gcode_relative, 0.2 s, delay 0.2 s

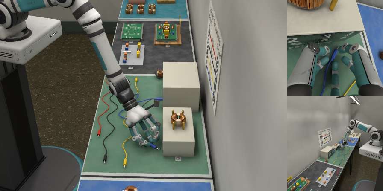R 742 -145 26, 63 -29 -72, -60 -77 -21, 35, tips 0 -26 146, 24 -8 146, 15 21 146, -14 20 146, -23 -8 146. Base. Camera 1148 -1272 1037, -30 78 -55, 94 35 -1

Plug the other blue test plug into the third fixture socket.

G91 G1 X-0.2 Y-0.2 Z-2.0 A0.0 B0.0 C0.0 S15.7
M100 (thumb) 0.0 0.9 0.4
M100 (index) -1.8 0.4 0.8
M100 (middle) -0.2 -0.1 0.8
M100 (ring) 0.4 -0.9 0.8
M100 (little) 0.1 0.1 0.9
